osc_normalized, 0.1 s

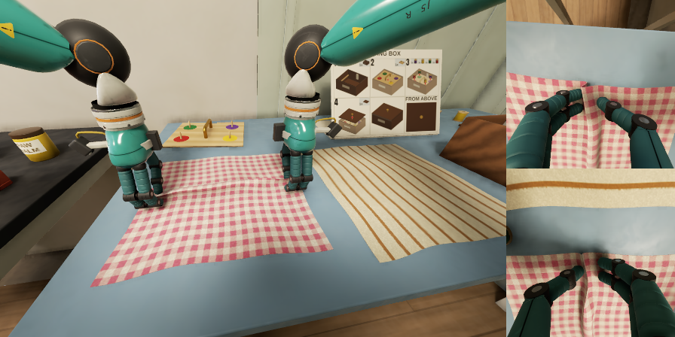R 481 -142 17, 0 0 -100, -100 -2 0, 19, tips 0 -18 145, 12 18 146, -12 18 146. L 477 148 17, 0 1 -100, 100 1 0, 19, tips 0 18 145, 12 -18 146, -12 -18 146. Base. Head -9 34. Camera 195 -13 255, 82 -12 -57, -15 -99 0

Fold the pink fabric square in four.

[0.009, 0.000, 0.000, 0.000, 0.000, 0.000, 0.79, 0.000, 0.009, -0.003, 0.000, -0.006, -0.003, 0.000, -0.012, 0.000, 0.008, 0.000, 0.000, 0.000, 0.000, 0.000, 0.80, 0.000, -0.012, 0.002, 0.000, 0.006, 0.000, 0.000, 0.007, 0.000, 0.000, 0.000, 0.000, 0.000, 0.000]
